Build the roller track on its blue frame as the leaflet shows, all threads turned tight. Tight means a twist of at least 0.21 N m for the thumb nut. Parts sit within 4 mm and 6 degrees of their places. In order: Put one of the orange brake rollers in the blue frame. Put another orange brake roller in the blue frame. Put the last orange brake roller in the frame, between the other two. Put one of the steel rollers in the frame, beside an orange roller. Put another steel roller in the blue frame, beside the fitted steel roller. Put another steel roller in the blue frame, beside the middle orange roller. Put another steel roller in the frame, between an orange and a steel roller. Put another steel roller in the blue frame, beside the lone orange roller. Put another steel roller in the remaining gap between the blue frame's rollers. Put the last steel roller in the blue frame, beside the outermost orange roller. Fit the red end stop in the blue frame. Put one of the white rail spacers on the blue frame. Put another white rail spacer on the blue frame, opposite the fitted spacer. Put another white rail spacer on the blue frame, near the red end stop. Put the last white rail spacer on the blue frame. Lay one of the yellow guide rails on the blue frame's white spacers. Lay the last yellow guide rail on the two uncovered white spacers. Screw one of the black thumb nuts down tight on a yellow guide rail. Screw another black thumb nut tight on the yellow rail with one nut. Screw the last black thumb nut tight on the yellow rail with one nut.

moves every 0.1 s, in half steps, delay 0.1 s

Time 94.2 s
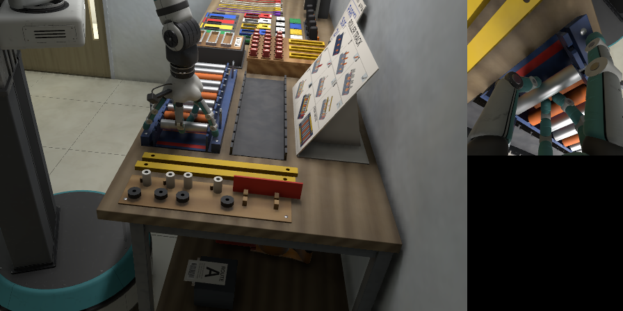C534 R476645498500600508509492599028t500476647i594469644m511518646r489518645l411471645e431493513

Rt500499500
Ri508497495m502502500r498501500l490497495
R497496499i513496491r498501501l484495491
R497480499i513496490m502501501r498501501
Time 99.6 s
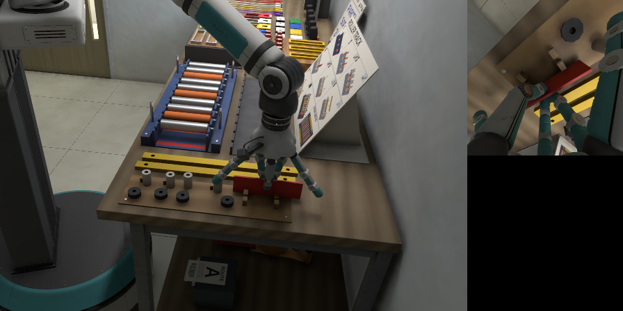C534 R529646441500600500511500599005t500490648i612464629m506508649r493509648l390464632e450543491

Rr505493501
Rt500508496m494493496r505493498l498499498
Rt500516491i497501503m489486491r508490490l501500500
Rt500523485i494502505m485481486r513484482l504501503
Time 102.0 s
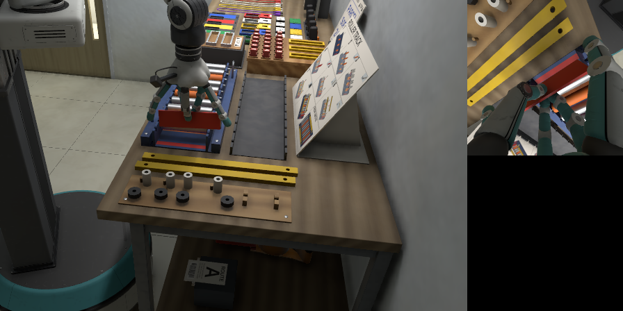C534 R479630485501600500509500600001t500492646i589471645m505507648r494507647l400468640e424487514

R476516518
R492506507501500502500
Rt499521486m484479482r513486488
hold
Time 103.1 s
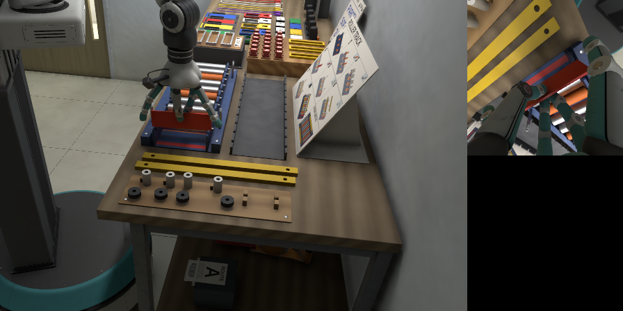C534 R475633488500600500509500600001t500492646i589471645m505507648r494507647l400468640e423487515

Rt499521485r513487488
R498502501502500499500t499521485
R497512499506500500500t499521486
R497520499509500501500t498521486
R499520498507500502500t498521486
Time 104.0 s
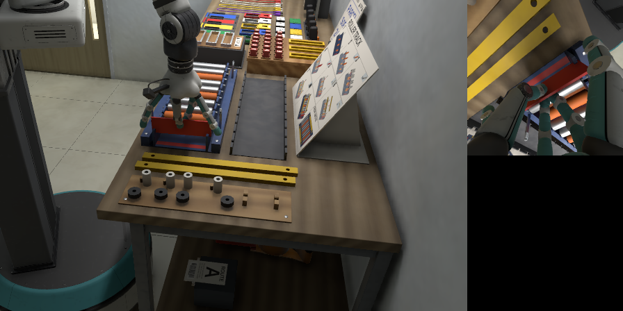C534 R475638488499600505509495599001t500492647i589471645m505507648r494507647l400468640e426490511

Rt498521486
Rt499513492m489486489r508492494
Rt500502499m498497499r501499499
Rt500499500m500501500r500501500
hold
Rt500500499m500500499r500500499
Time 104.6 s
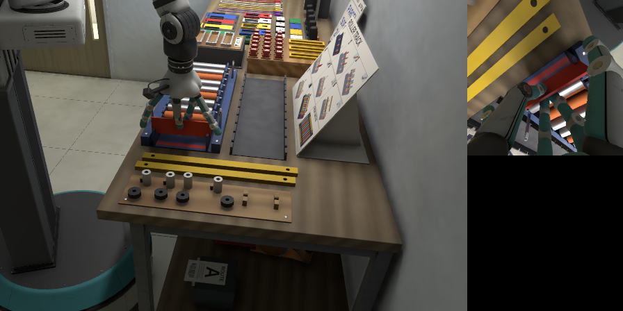C534 R475638488499600505509495599006t500490647i589471645m506508648r492509648l400468640e426490511

Rt500500499m500500499r500500499
Rt500497499m502502499r498503499
Rt500492499i510497494m504506499r497505499l494498496
Rt500489499i516495491m506509500r496507499
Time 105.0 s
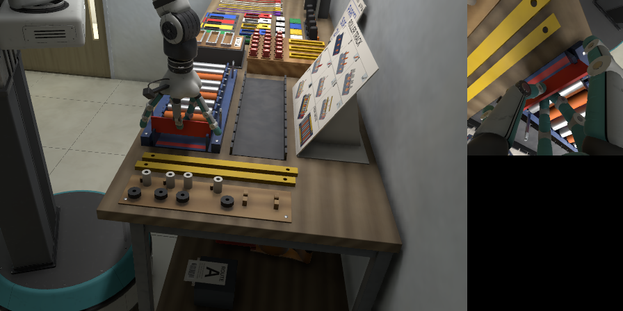C534 R475638488499600505509495599009t500488646i589471645m507510647r491510647l400468640e426490511

Rt500489501m507509500r495509500l490496492
Rt500493501i511496492m505507500r496507500
Ri509497493
Ri507498494l494498495
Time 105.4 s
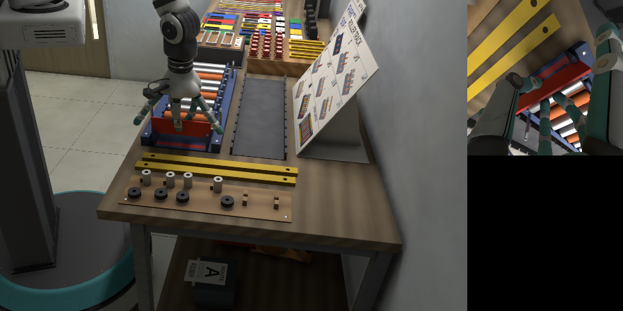C534 R475638488499600505509495599031t500476647i606466635m513519647r486519647l392465634e426490511

Ri505498496
R498492501
R498476501i503499497
R500462492i502500498
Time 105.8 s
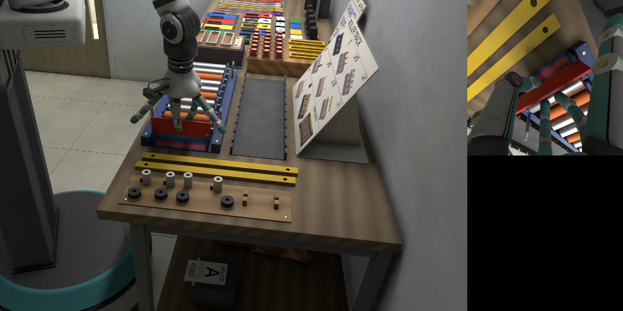C534 R475638488499600505509495599033t500476647i611464631m514520647r486520647l388463630e426490512

R502458474i502500498
R508464451497500499500
R513476429i503499497
R517488413497500499500
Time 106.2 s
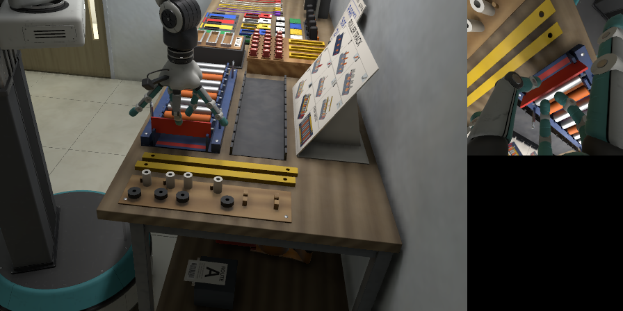C534 R476629481499600504509496600033t500476647i611464631m514520647r486520647l387463629e422488510

R518496404
R518500402496500499500
R518504404
R518512411496500499500
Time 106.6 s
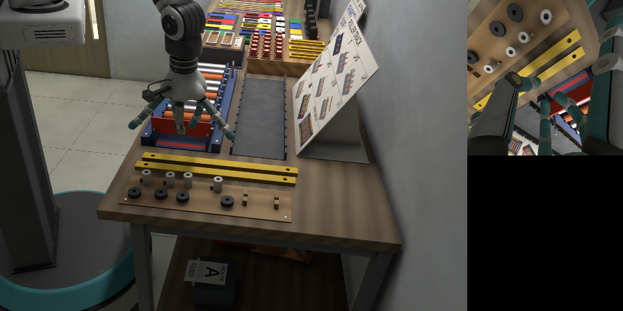C534 R480629463500600503509497600033t500476647i612464630m514520647r486520647l387463629e424492503

R514526424496500499500
R509536443
R504542467497500499500
R502536485
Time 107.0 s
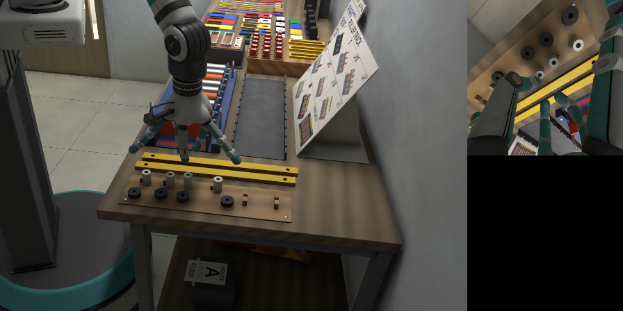C534 R484635445500600501509499600033t500476647i612464630m514520647r486520647l387463629e428503493

R499518498
hold
hold
R498498501
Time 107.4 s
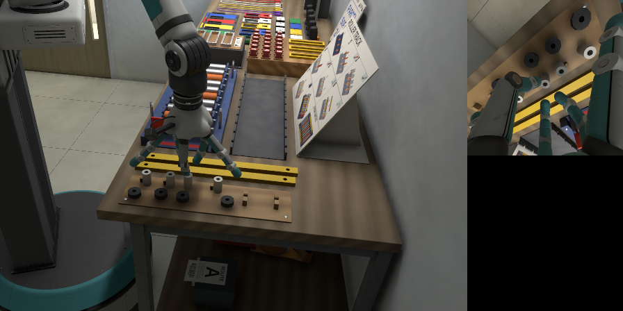C534 R484639444500600500509500600033t500476647i612464630m514520647r486520647l387463629e429504492

R498506501
R498522501
R498534501
R498534501
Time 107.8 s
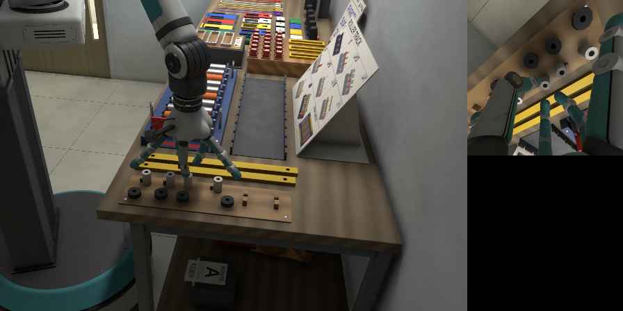C534 R484642444500600500509500600033t500476647i612464630m514520647r486520647l387463629e431507491

R498524501
R496510501
hold
hold
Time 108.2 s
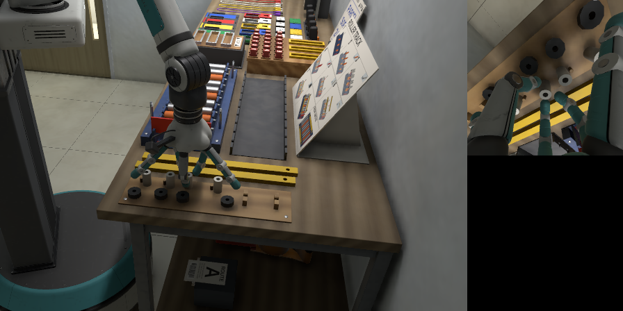C534 R484647444500600500509500600033t500476647i612464630m514520647r486520647l387463629e432509490

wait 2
Rt500502500i501499499m499498500r501499500
Rt500505500m497496500r503496500
Rt500506500m497495500
Rt500506500i501500499m497495500r503496500
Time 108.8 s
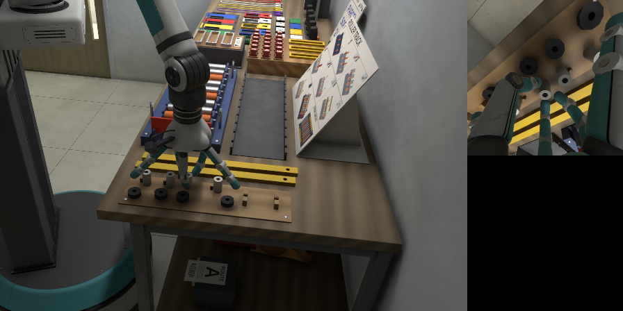C534 R484647444500600500509500600028t500479647i612463630m513518647r487518647l387463629e432509490

Rt500506500m496495500r503496500
Rr503496500
Rt500505498m497496498r503496498l501500501
Rt500509494i498500501m495493494r505493495l504501504
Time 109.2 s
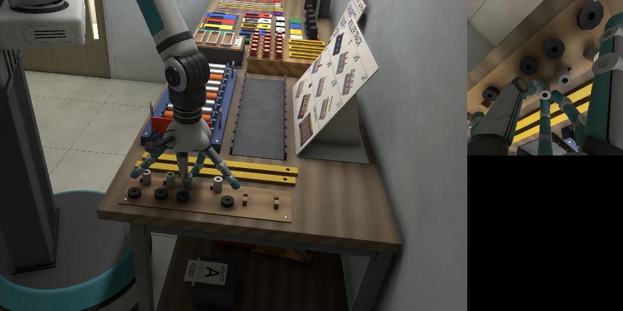C534 R484647444500600500509500600018t500484647i611464631m510514648r489514647l387463629e432509490

Rt500510494i495502504m495492494l506502505
R498482501t500508495i493502506m496494496r504495496l506502506
R499458503t500509495i495502504m496494496r505493496l506502505
R498434507t500512493i497501502m494492495r506491495l506502505
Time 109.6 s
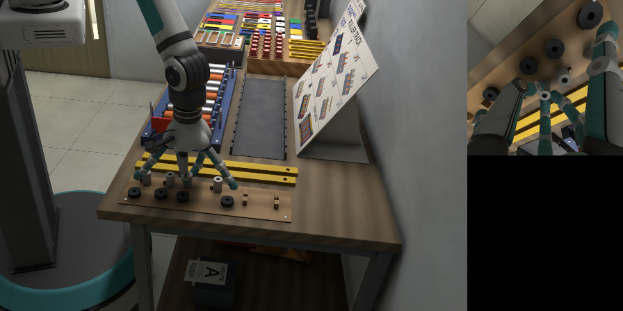C534 R484646444500600500509500600015t500485646i604466637m509512646r490514646l393465634e431508490

R496420514m494491495l506502505
R492416534t500512493i497501502r506490494l506502504
R489420560i496501503l503501502
R485442586i495502503m495493496
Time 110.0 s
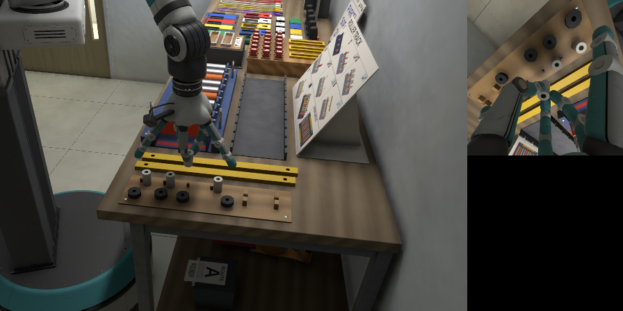C534 R483631447500600500509500600014t500486646i601467639m508511645r491514646l399467639e426498496

R482470604500498500500i498501501m496494496r505490494l503501502
R479490613
R480496615501498502500t500511494i498500501
R481498613i497501502
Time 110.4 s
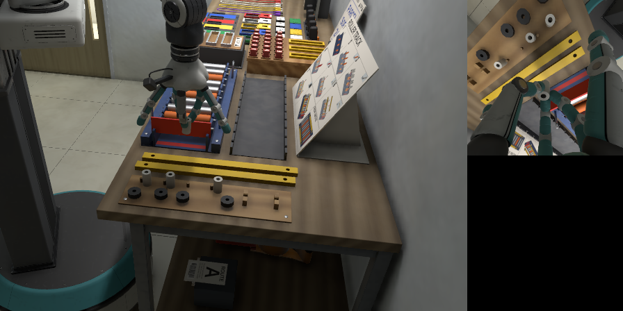C534 R480623468501600499508501600014t500486646i597469642m508511646r491514646l403468642e420487509

R481498613502498499500
R481498613502496499500
R479498613m496495497
R479500613
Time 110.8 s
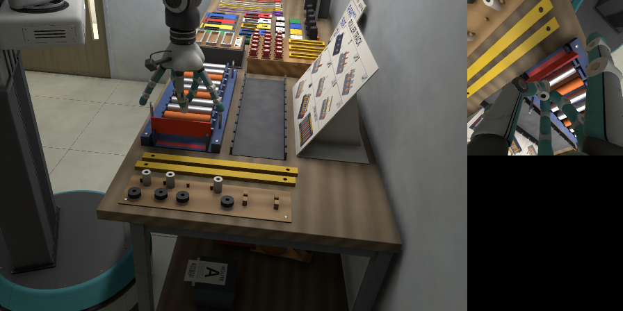C534 R476623496500600499506501600014t500486646i594470644m508511645r491513646l404468642e416480523

R481500613502498499500
R481498613
R481498613502498499500r504490494
R480498611
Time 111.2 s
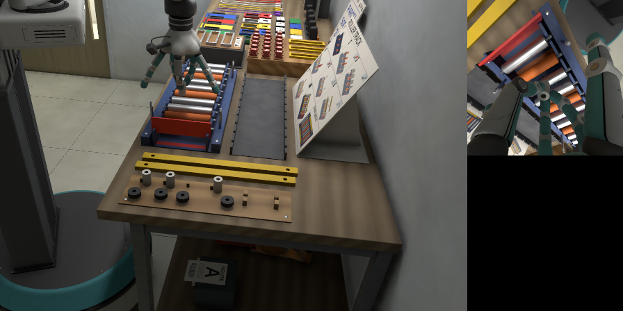C534 R472623520500600499505501600014t500486646i594470644m508511646r491514646l404468642e412477533

R480498611500498500500
R483498612
R483500612503498501500
R483498612
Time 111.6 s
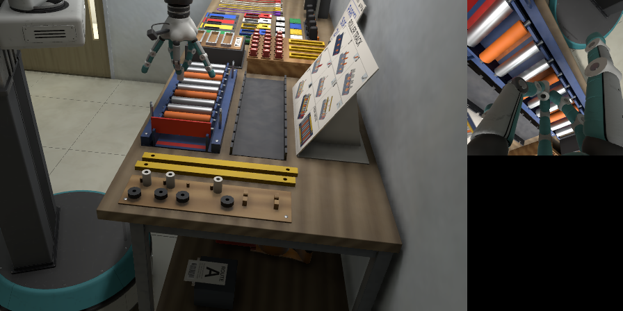C534 R468623541500600498504501600014t500486646i594470644m508512646r490513646l404468642e410476540

R483498612502498499500
R483498612502496499500
R482500610
R484500603
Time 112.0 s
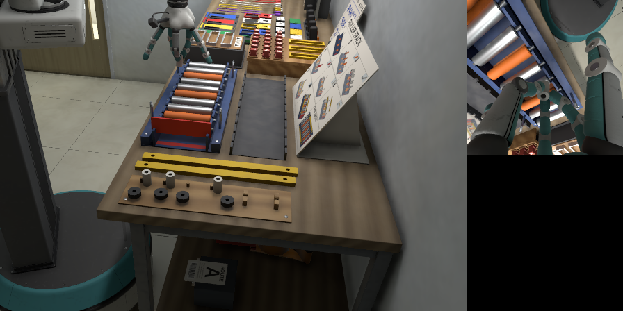C534 R464623565500600499502501600014t500486646i594470644m508512646r490513646l404468642e409476549

R486500595
R487504578503498501500
R489506560m497494497r505489494
R494506535
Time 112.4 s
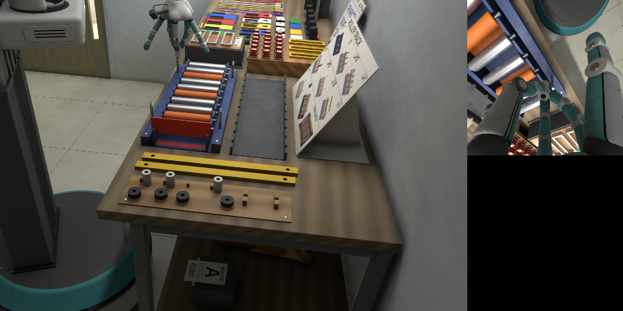C534 R461624587500600499501501600014t500486646i594470644m508512646r490513646l404468642e410479558

R499502511502500499500
R499498498
hold
hold
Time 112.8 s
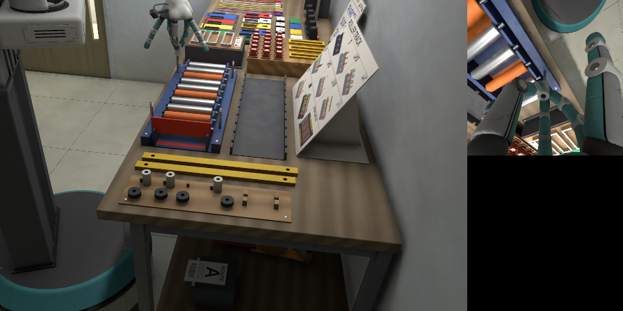C534 R460624591500600500501500600014t500486646i594470644m508511646r490513646l404468642e410479559

hold
hold
R501498496
hold
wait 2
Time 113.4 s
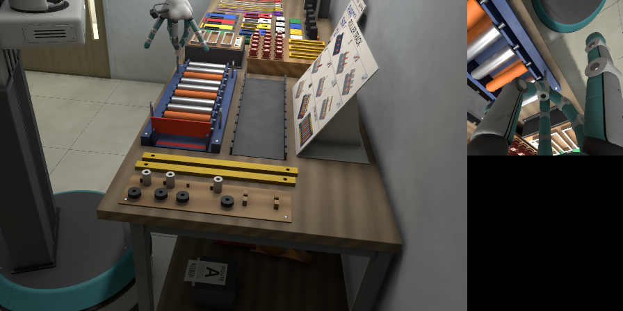C534 R461624590500600500501500600014t500486646i594470644m508511646r490513646l404468642e410479559

R497500499t499511494m498495497
R497504499
R496508499
R497510499
R497510497
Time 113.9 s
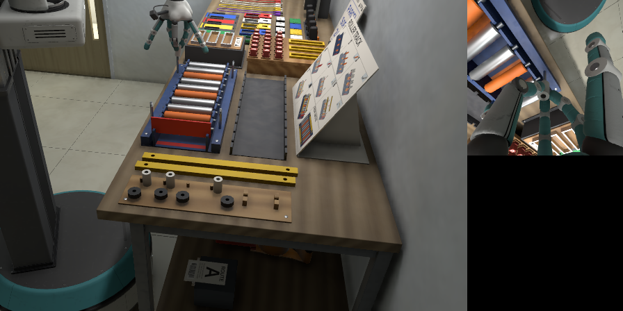C534 R460626591500600500501500600014t500486646i594470644m508511646r490513646l404468642e411479560

R499510496
R499510498
R499510498
R499510498
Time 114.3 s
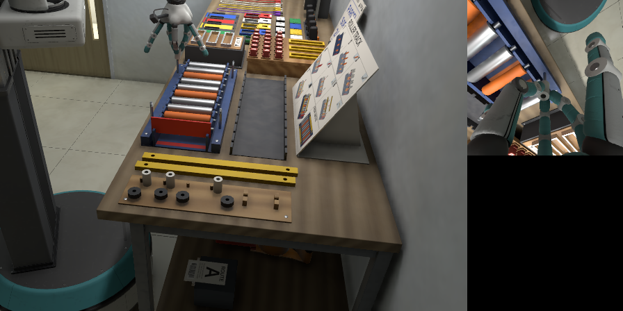C534 R460628591500600500501500600014t500486646i594470644m508511646r490513646l404468642e413481561

R499510498t499511493r505488493
R499510498
R499508498t499512493r506488493
R499506498t499512493m497494497
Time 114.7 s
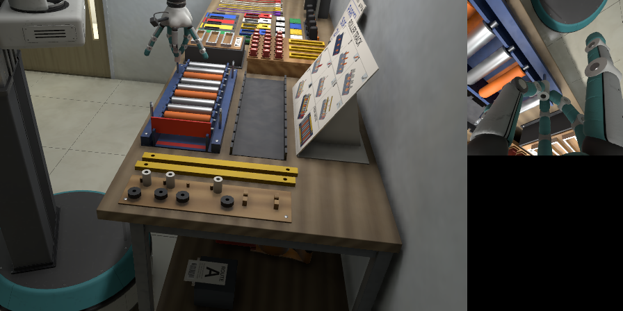C534 R460631591500600500501500600014t500486646i594470644m508511646r490513646l404468642e414482562

Rt499513492r506487492
Rt499513492
Rt499513492
Rt499513492
R499502498t499513492
R497514499t499513492
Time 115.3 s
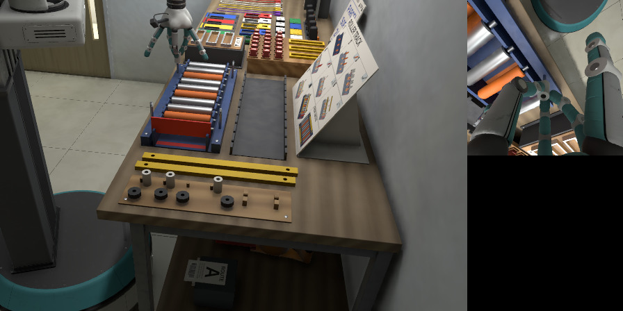C534 R460631591500600500501500600014t500486645i594470644m508511646r490513646l404468642e415482562

R497526499t499513493r507487492
R499534498t499513493
R499534498t499513493
R499528498t499513492r506487492
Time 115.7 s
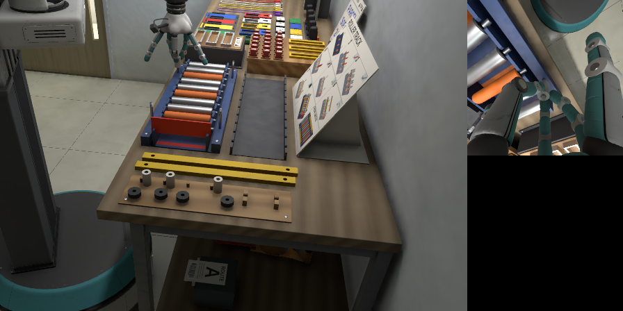C534 R460636591500600500501500600014t500486646i594470644m508511646r490513646l404468642e418485565

R499518498t499512492m497495497
Rt499512493r506488493
Rt499513493
Rt499514492r506487492
